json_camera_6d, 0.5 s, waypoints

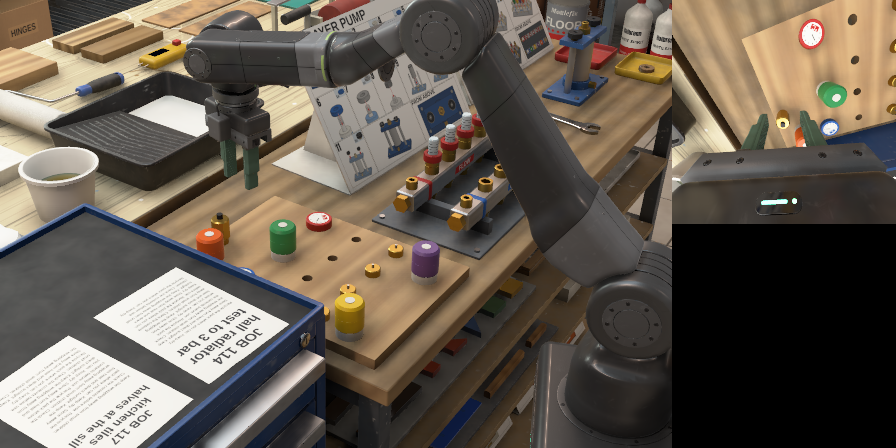R -152 -79 1486, 0 85 53, 66 39 -64, 45. Base. Camera 846, 0 -85 -53
{"arm": {"position": [-0.152, -0.079, 1.486], "rotation": [0.749, -0.349, 0.564, 0.663, 0.394, -0.636], "gripper": 0.045}, "base": [0.000, 0.000, 0.000]}

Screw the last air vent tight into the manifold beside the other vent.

{"arm": {"position": [-0.186, -0.039, 1.480], "rotation": [0.575, -0.426, 0.699, 0.818, 0.305, -0.487], "gripper": 0.045}, "base": [0.000, 0.000, 0.000]}
